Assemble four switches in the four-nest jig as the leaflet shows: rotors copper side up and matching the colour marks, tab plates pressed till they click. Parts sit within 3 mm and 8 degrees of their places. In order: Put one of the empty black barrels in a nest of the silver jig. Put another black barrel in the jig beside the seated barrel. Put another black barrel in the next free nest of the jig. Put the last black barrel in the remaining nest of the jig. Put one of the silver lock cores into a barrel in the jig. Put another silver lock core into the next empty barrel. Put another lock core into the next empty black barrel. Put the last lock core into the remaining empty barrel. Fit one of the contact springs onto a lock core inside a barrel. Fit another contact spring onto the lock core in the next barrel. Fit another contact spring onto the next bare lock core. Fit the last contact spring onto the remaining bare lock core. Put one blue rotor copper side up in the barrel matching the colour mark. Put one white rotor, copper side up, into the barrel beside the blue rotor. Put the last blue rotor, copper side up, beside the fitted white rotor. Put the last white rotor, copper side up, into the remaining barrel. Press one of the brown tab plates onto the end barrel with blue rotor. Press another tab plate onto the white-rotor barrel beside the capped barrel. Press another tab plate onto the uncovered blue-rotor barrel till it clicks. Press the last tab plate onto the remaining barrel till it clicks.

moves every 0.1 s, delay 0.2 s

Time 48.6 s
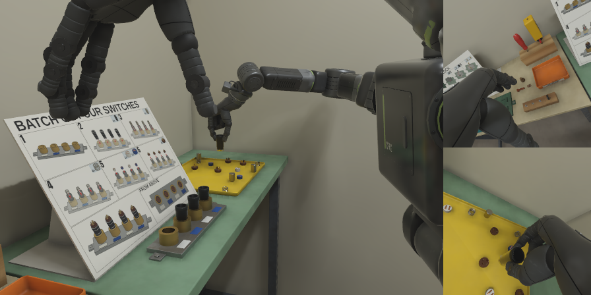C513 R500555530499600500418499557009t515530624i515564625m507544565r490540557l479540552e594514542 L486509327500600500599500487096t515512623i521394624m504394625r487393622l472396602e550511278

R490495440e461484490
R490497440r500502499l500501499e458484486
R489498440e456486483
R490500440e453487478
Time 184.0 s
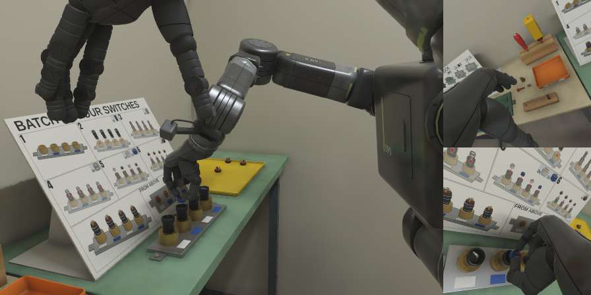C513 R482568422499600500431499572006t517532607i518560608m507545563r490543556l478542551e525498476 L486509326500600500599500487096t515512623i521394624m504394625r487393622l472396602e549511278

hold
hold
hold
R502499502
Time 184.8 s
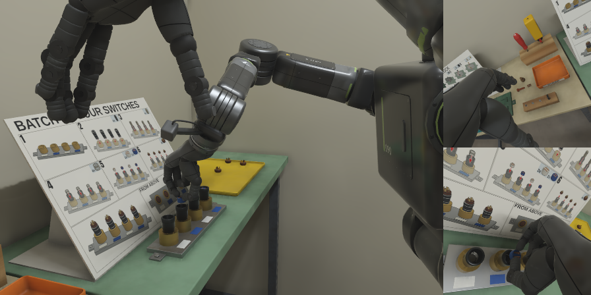C513 R482568423499600500430499572005t517532607i518560608m507544568r490541560l479541554e525498476 L486509326500600500599500487096t515512623i521394624m504394625r487393622l472396602e549511278

R501501500
R501503500
R501504500
R501503501
R501503501
R501503501
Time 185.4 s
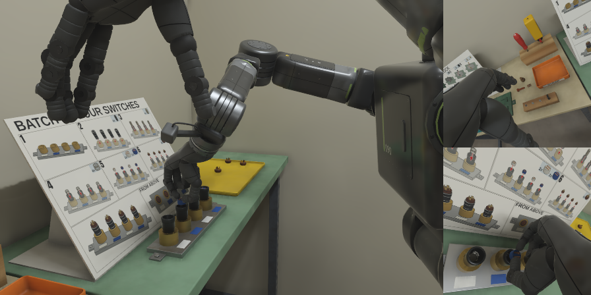C513 R482570422499600500431499572005t517532607i518560608m507544568r490541560l479541554e525499476 L486509326500600500599500487096t515512623i521394624m504394625r487393622l472396602e549511278

R501504500
R501503500
R501502501
hold
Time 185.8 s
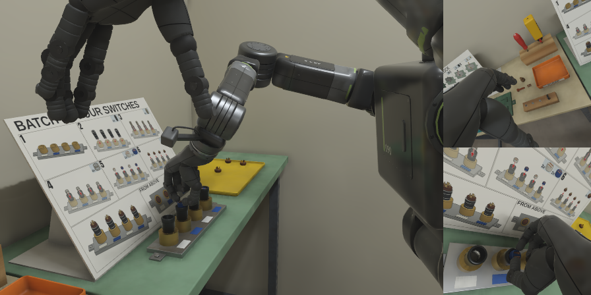C513 R482572422499600500430499572005t517532607i518560608m507544568r490541560l479541554e525500476 L486509326500600500599500487096t515512623i521394624m504394625r487393622l472396602e549511278

R501499501
hold
hold
Ri501498499
Rt499500500i500499500
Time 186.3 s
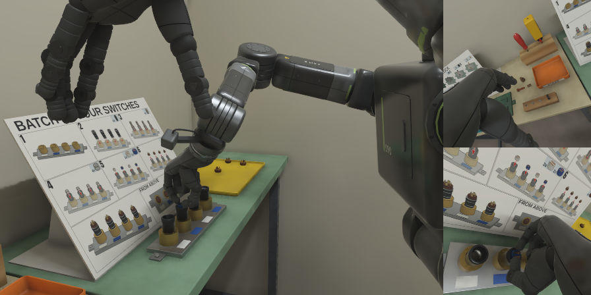C513 R482572422499600500430499572005t517532607i518560608m507544568r490541560l479541554e525500476 L486509326500600500599500487096t515512623i521394624m504394625r487393622l472396602e549511278

Rt500499500i500501500
Rt500498500i499502500
Rt500497500i499504500
Rt500495501i499506500m500500503r500500502l500500502
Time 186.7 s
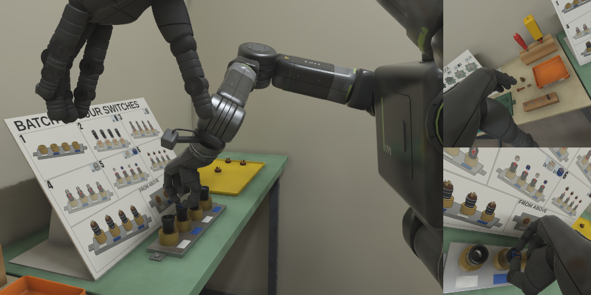C513 R482572422499600500430499572007t517531607i518561608m507544568r490541560l479541554e525500476 L486509326500600500599500487096t515512623i521394624m504394625r487393622l472396602e549511278

Rt500497500m500500504
Rm500500504r500500502l500500502
Rm499500503r500500502l500500502
hold
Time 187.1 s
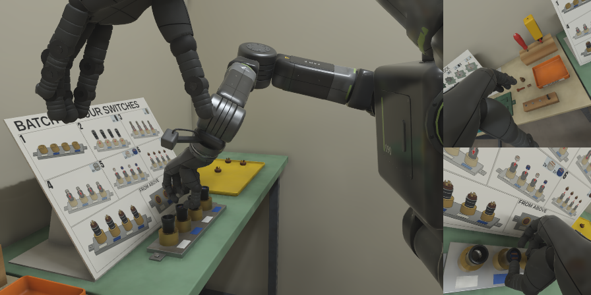C513 R482572422499600500430499572013t517527607i517567608m507544572r490541562l479540556e525500476 L486509326500600500599500487096t515512623i521394624m504394625r487393622l472396602e549511278

R501495502r500500502
R501488503500499500500m500500501l500499501
R503482510500497500500r500500502
R507481520500494500500r500499501e510485525
R510483533499490500500l501499501e515484539
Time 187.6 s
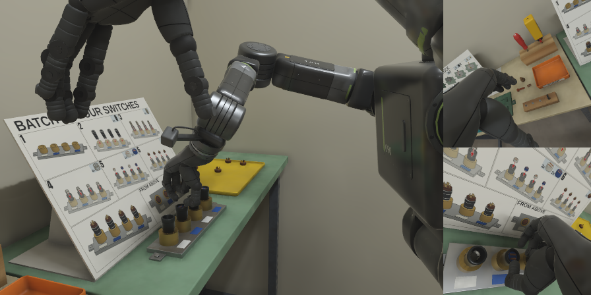C513 R482569423499600500430499571014t517527607i517567608m506544574r490541565l478540558e526499478 L486509326500600500599500487096t515512623i521394624m504394625r487393622l472396602e549511278

R513487545500486500500e522489552
R515492552500484500500e529494561
R516496554500482499500e535499563
R515497554500481499500e541501561
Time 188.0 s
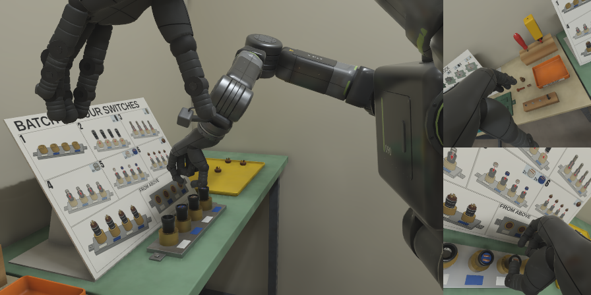C513 R486564437499600500420499560014t517527607i517567608m506544574r490540566l479539559e534494497 L486509326500600500599500487096t515512623i521394624m504394625r487393622l472396602e549511278

R513498552500481500500
R510499550500481500500
R507500550500481500500
R503499549500480500500
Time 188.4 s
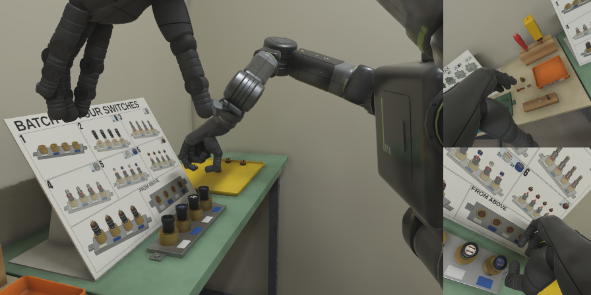C513 R492563457500600500407500538014t517527607i517567608m506544574r490540566l479539560e552496520 L486509326500600500599500487096t515512623i521394624m504394625r487393622l472396602e549511278

R500499549500480500500e549514533
R494499548500480500500
R489499546500481500500
R483499546500481500500
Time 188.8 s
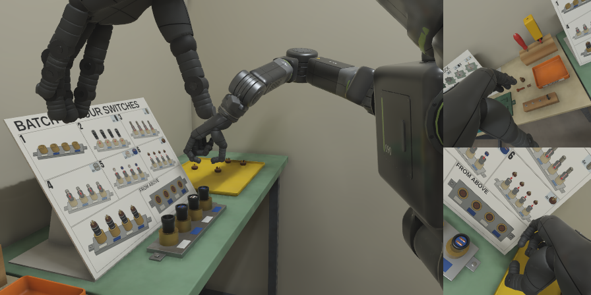C513 R492563477500600500401500511014t517527607i517567608m506544574r490540566l479539560e571502534 L486509326500600500599500487096t515512623i521394624m504394625r487393622l472396602e549512278

R477499544500480500500
R470500541500480501500
R464501538501480501500
R462507535501481501500
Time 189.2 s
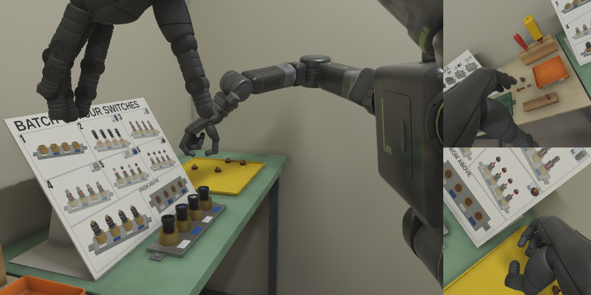C513 R485563494501600499401501485014t517527607i517567608m506544574r490540566l479539560e577507537 L486509326500600500599500487096t515512623i521394624m504394625r487393622l472396602e549512278

R464515531501482501500
R471525525500485501500e473514489
R479533518500487501500
R488534511501490501500
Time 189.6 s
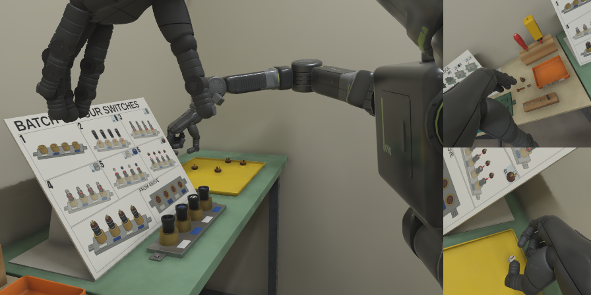C513 R471567508500600500408500461014t517527607i517567608m506544574r490540566l479539560e566511533 L486509326500600500599500487096t515512623i521394624m504394625r487393622l472396602e549512278

R495528505501494501500
R499516502500497501500
R501507501500499500500
R501501500
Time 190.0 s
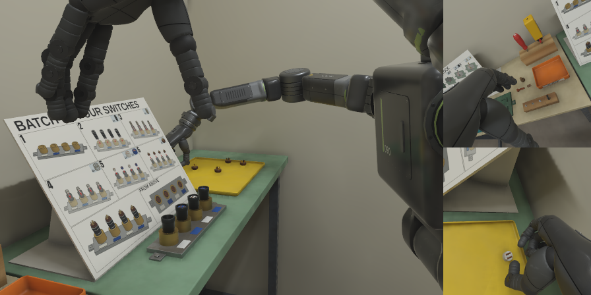C513 R466580512500600500413500450014t517527607i517567608m506544574r490540566l479539560e561517531 L486509326500600500599500487096t515512623i521394624m504394625r487393622l472396602e549512278

hold
hold
hold
hold
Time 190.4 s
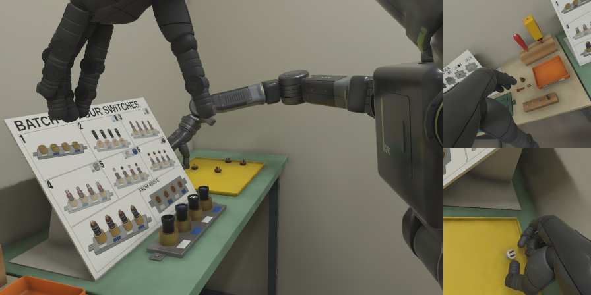C513 R466581512500600500413500450014t517527607i517567608m506544574r490540566l479539560e561517531 L486509326500600500599500487096t515512623i521394624m504394625r487393622l472396602e549512278

R501498499
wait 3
R499503499
R498508498
R498510497
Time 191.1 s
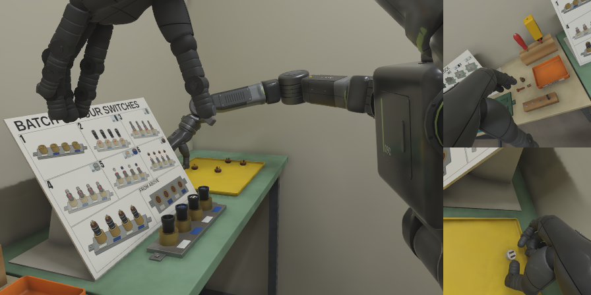C513 R466581512500600500413500450014t517527607i517567608m506544574r490540566l479539560e561518531 L486509326500600500599500487096t515512623i521394624m504394625r487393622l472396602e549512278

R499509499
R500505499
hold
hold
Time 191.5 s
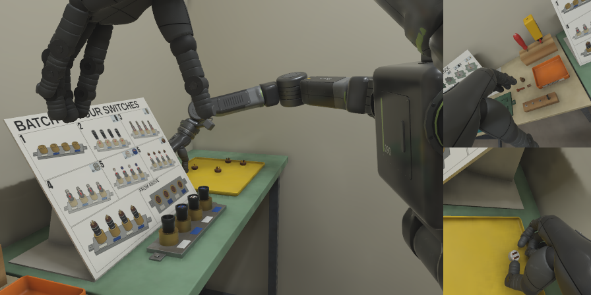C513 R465585511500600500413500450014t517527607i517567608m506544574r490540566l479539560e560519530 L486509326500600500599500487096t515512623i521394624m504394625r487393622l472396602e549512278

hold
Rt501505500i501495500
hold
Rt500504500i501495500
Ri500495500
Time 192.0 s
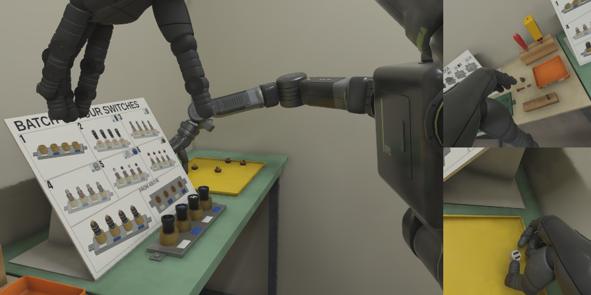C513 R465585511500600500413500450010t518530607i518565608m506544574r490540566l479539560e560519530 L486509326500600500599500487096t515512623i521394624m504394625r487393622l472396602e549512278

Ri500495500
Ri500498500
Rt500500498i500498498
Rt501502498i501497498m500500497r500500497l500500498
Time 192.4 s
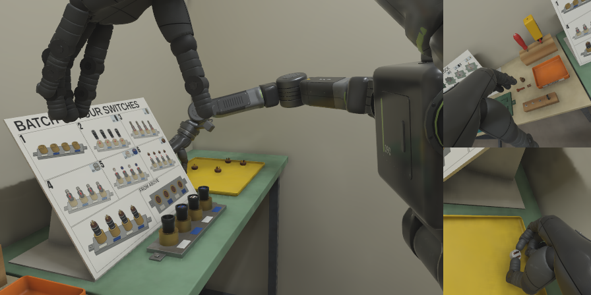C513 R465585511500600500413500450006t517531607i518560609m506544574r490540566l479539560e560519530 L486509326500600500599500487096t515512623i521394624m504394625r487393622l472396602e549512278

R501496500l500500497
R501490500t500505498i501495498m500500497r500500497
R502480500500497500500m500500497r500500497l501501497
R504469499500494500500i501494498m500500497e503488501
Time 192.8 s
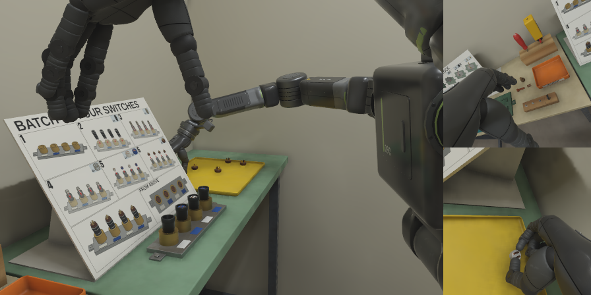C513 R465585511500600500413500450005t518532606i518560608m506544571r491540563l479539557e560519530 L486509326500600500599500487096t515512623i521394624m504394625r487393622l472396602e549512278

R509461496500491500500m500500497r500500497l501501498e505484502
R518458491500489500500i501494497m500500497r499500497l500500498e513484506
R529464485500486500500e520489510
R539476479500484500500m500500497r500501498l500500498e526494513
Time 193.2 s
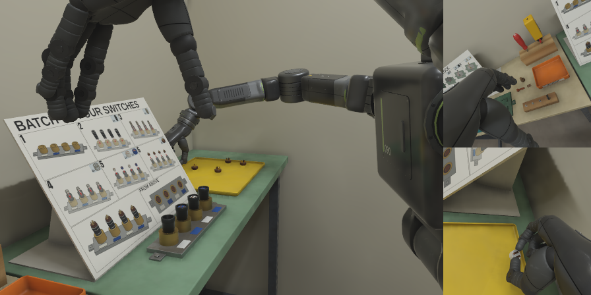C513 R467573510500600500418500442005t518532607i519560609m506544568r491540560l479540554e563514531 L486509326500600500599500487096t515512623i521394624m504394625r487393622l472396602e549511278

R543487472500482500500e526496512
R542495464499481499500
R534498455499480499500m500501498r499501499l500501499
R525500450500479499500
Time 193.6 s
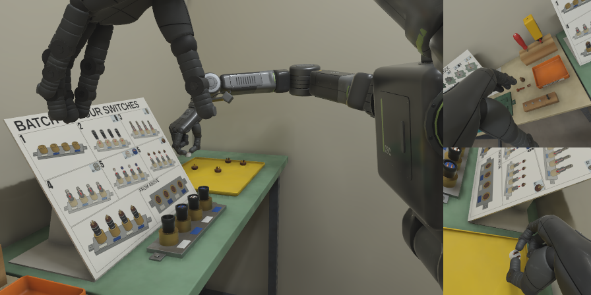C513 R481564501499600501433500426005t518532607i518560609m506544564r491541558l479540552e572512536 L486509326500600500599500487096t515512623i521394624m504394625r487393622l472396602e549511278

R515500447500479500500
R507499446500479500500r500501499l500501499e474496487
R502499447499480499500e469495483
R498499447499480500500e465496479
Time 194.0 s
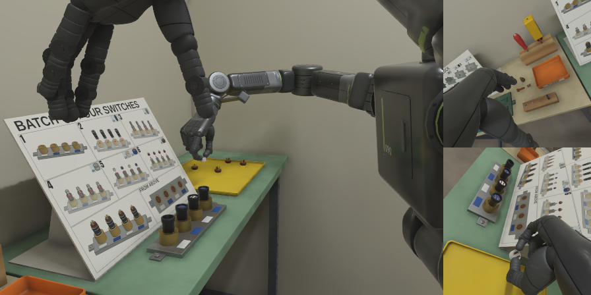C513 R490564481499600500456500410005t518532607i518560609m506545563r490541557l478541551e567512534 L486509326500600500599500487096t515512623i521394624m504394625r487393622l472396602e549512278

R495499448500480500500
R492499448500480500500
R491499447500480500500
R490499446499480500500e460502461
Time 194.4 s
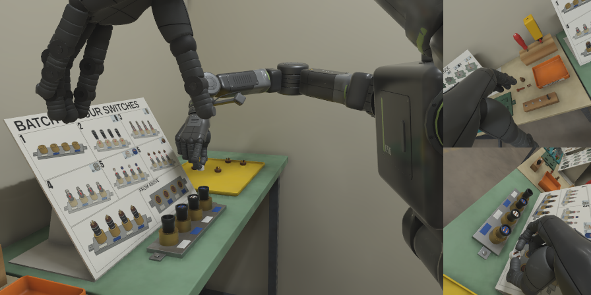C513 R488564460500600500483500401005t518532607i518560609m506545563r490542556l478542551e552511524 L486509326500600500599500487096t515512623i521394624m504394625r487393622l472396602e549512278

R489499445499480500500e460501455
R488499443500481501500e462501450
R489500443500482501500e464505446
R489501443500483500500e470504443
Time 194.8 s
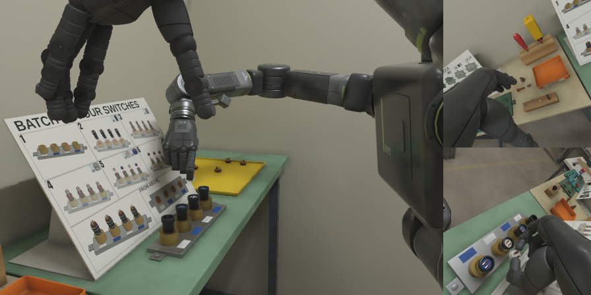C513 R483564438500600500510500401005t518532607i518560609m506545563r490542556l478542551e536512507 L486509326500600500599500487096t515512623i521394624m504394625r487393622l472396602e549512278

R490503448500485500500
R492504455500488501500
R494507466499492501500
R496508477499495501500
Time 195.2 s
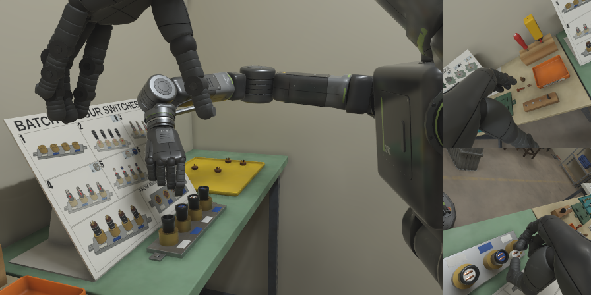C513 R478565416501600500532500405005t518532607i518560609m506545563r490542556l478542551e525514485 L486509326500600500599500487096t515512623i521394624m504394625r487393622l472396602e549511278

R498508488
hold
hold
R501499501500500500500
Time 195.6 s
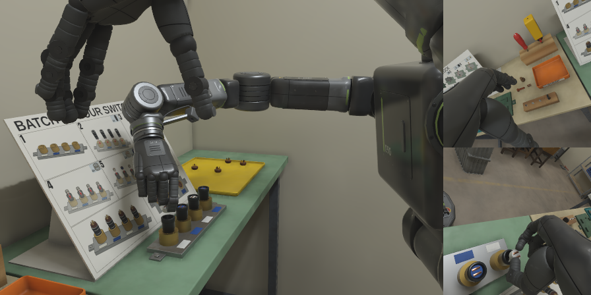C513 R476568407500600500538500408005t518532607i518560609m506545563r490542556l478542551e523517478 L486509326500600500599500487096t515512623i521394624m504394625r487393622l472396602e549511278

hold
hold
hold
hold
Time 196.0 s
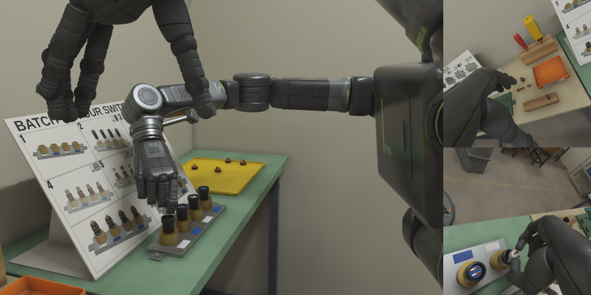C513 R476568407500600500538500408005t518532607i518560609m506545563r490542556l478542551e523517477 L486509326500600500599500487096t515512623i521394624m504394625r487393622l472396602e549511278

hold
R502499502
hold
hold
hold
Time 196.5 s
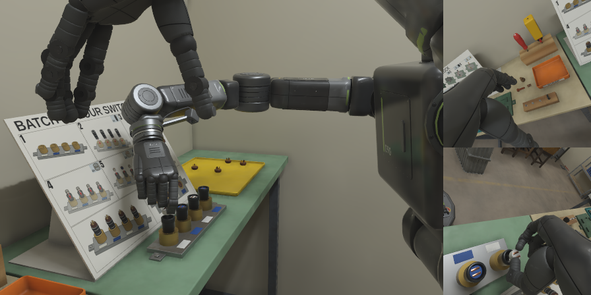C513 R476569407500600500538500408005t518532607i518560609m506545563r490542556l478542551e523517478 L486509326500600500599500487096t515512623i521394624m504394625r487393622l472396602e549511278

hold
R501500501
R502502501
R502504501t501504498r500501500
R502504501
R501503501
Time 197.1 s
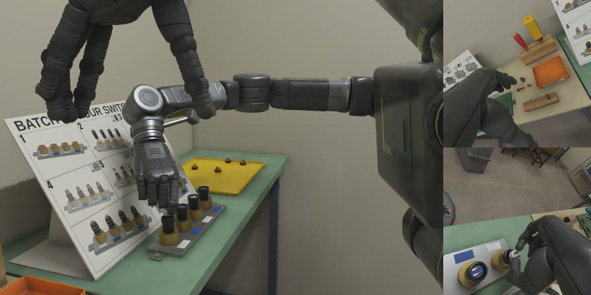C513 R477570407500600500538500408005t518532607i518560609m506545563r490542556l478542551e523517478 L486509326500600500599500487096t515512623i521394624m504394625r487393622l472396602e549511278

R501503501
R501503501
R501503501
hold
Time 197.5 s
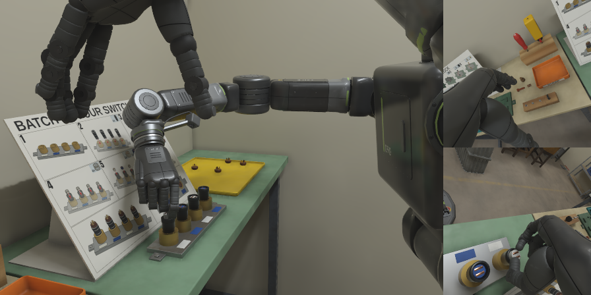C513 R477571408500600500538500408005t518532607i519560608m506545563r490543556l478542551e523518478 L486509326500600500599500487096t515512623i521394624m504394625r487393622l472396602e549511278

hold
hold
Rt500503499i500495498
Rt500501499i500498499
Rt500499500i500501500
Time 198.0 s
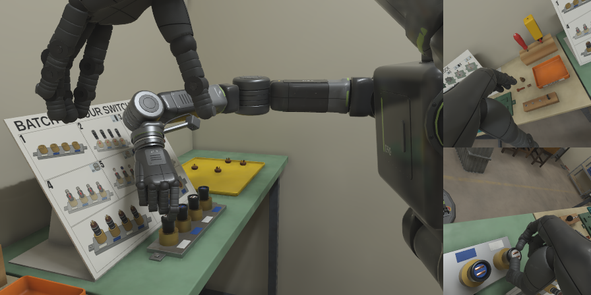C513 R477572408500600500538500408005t518532607i518560608m506545563r490543556l478542551e523519478 L486509326500600500599500487096t515512623i521394624m504394625r487393622l472396602e549511278

Ri500502500
Rt500497500i500503500
Rt499494500i499507500m500499504r500499502l500499503
Rt499493501i499508500m500499506r500498506
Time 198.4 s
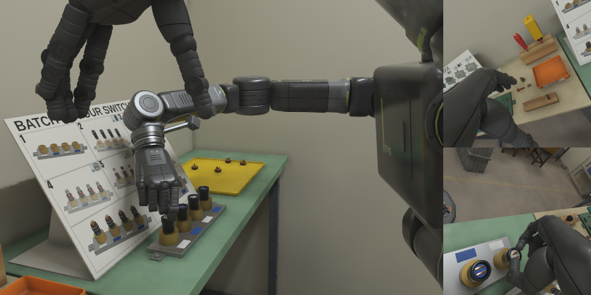C513 R477572408500600500538500408007t518531607i518561608m506545563r490543556l478542551e523519478 L486509326500600500599500487096t515512623i521394624m504394625r487393622l472396602e549511278

Rt499496500i499506499m500500506r500499505l501498506
Rm500500506l500499503
Rt500500499m500500505r500500502
R501498501m500500504r500500502l500500502
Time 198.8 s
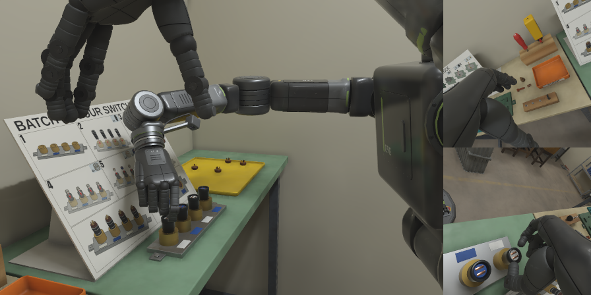C513 R477572408500600500538500408017t517524607i517569608m506544569r490541561l479540556e523519478 L486509326500600500599500487096t515512623i521394624m504394625r487393622l472396602e549511278

R502492502m500500502r500500502e500492500
R502485505r500500502
R504481515500501500500r500500502l501500502
R506482527500502500500
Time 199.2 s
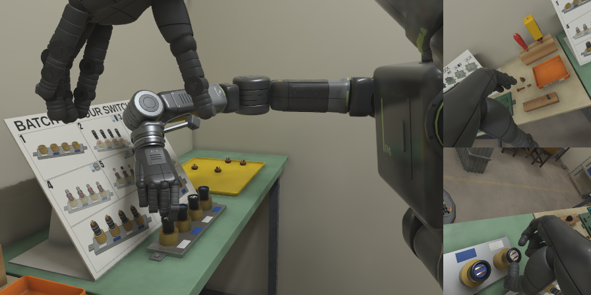C513 R477570408500600500538500408017t517524606i517570607m506544574r490541564l478539558e523516479 L486509326500600500599500487096t515512623i521394624m504394625r487393622l472396602e549512278

R507485541500503500500r500499501
R509489550500504500500r500499501e516492542
R510493555500504500500e519494544
R511496556500504500500e522497543
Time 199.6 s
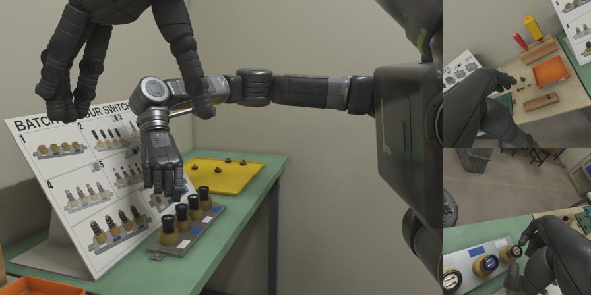C513 R479564420500600500536500407017t517524606i517570607m506544574r490541566l479539559e528513492 L486509326500600500599500487096t515512623i521394624m504394625r487393622l472396602e549511278

R511499557500505499500e524500541
R510499557500505499500
R511499558500505499500
R511499558500505500500
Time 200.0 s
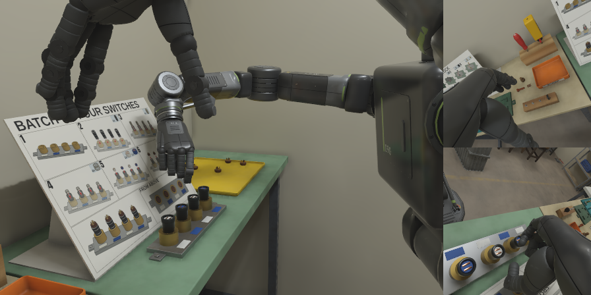C513 R483563442500600500529500404017t517524606i517570607m506544574r490540566l479539559e537513509 L486509326500600500599500487096t515512623i521394624m504394625r487393622l472396602e549511278

R510499557500506500500e529500531
R510499557501506500500e528499527
R510499557501506500500e527500524
R511499557500505500500e527502522
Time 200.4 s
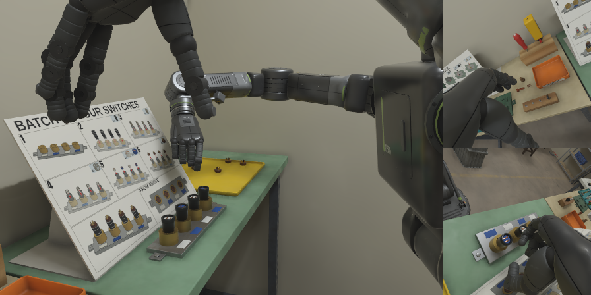C513 R487563464499600499522500402017t517524606i517570607m506544574r490540566l479539559e549513522 L486509326500600500599500487096t515512623i521394624m504394625r487393622l472396602e549511278

R510500558500506499500e526501519
R510499557500506499500
R510499557500505500500
R511499557500505500500
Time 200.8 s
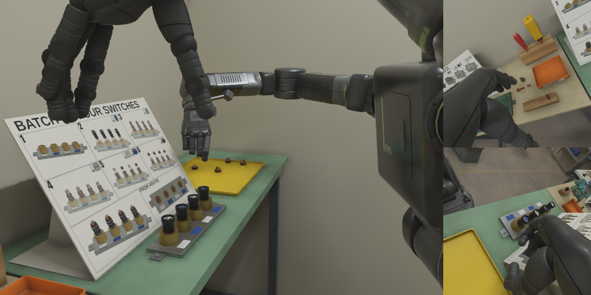C513 R491563487500600500514500401017t517524606i517570607m506544574r490540566l479539559e559514529 L486509326500600500599500487096t515512623i521394624m504394625r487393622l472396602e549512278

R511502557501505500500
R510505555501505500500e512501507
R509512554501504500500e509501504
R509518550500504500500
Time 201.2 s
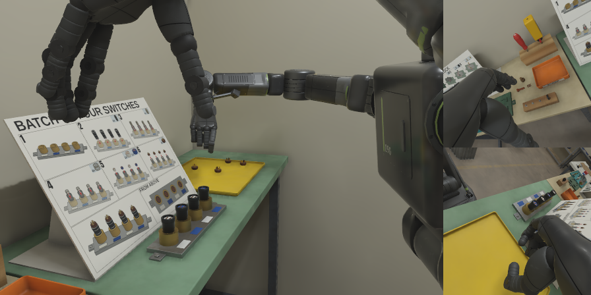C513 R495564510500600500507500400017t517524606i517570607m506544574r490540566l479539559e566516534 L486509326500600500599500487096t515512623i521394624m504394625r487393622l472396602e549512278

R508527540500503500500
R506532529501503500500
R503529516501502500500
R502522507
